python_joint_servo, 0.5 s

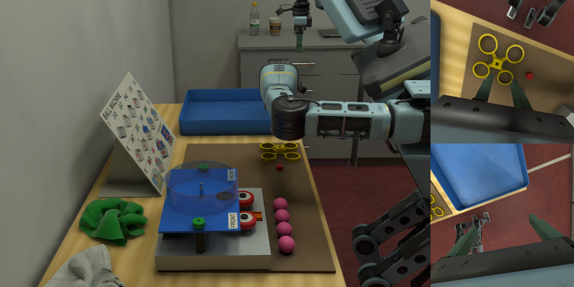R joints 39 119 7 103 122 -97 15, 380 -486 291, 0 0 -100, 0 -100 0, 110. L joints 120 5 -82 94 89 -98 101, 446 -50 111, 0 1 -100, -22 98 1, 39. Torso joints 348. Base. Camera 413 1374 728, 15 -89 -42, -99 -16 -3
right.servo_j([0.678, 2.072, 0.125, 1.806, 2.124, -1.698, 0.268])
right.gripper.move(0.110)
left.servo_j([2.096, 0.090, -1.433, 1.636, 1.561, -1.713, 1.766])
left.gripper.move(0.039)
torso.move(0.348)
base.move(0.000, 0.000, 0.000)

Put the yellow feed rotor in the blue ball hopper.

left.servo_j([2.066, 0.040, -1.460, 1.621, 1.525, -1.687, 1.701])
